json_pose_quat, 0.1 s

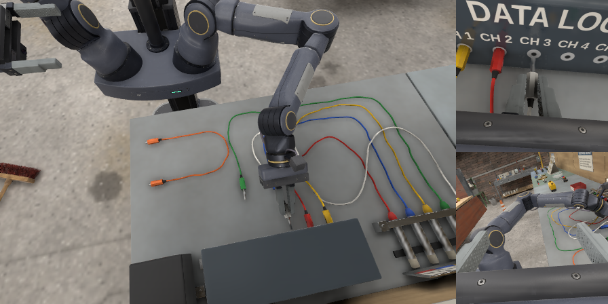R 318 -101 1195, -7 100 -7, 97 5 -22, 110. L 654 355 916, 80 6 -60, 8 -100 0, 14. Camera 737 206 1495, -40 3 -91, 11 99 -2
{"right": {"position": [0.318, -0.101, 1.195], "rotation": [0.546, -0.555, -0.477, -0.408], "gripper": 0.110}, "left": {"position": [0.654, 0.355, 0.916], "rotation": [0.019, -0.893, -0.034, -0.449], "gripper": 0.014}}

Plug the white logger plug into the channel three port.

{"left": {"position": [0.664, 0.355, 0.916], "rotation": [0.018, -0.893, -0.034, -0.449], "gripper": 0.000}}
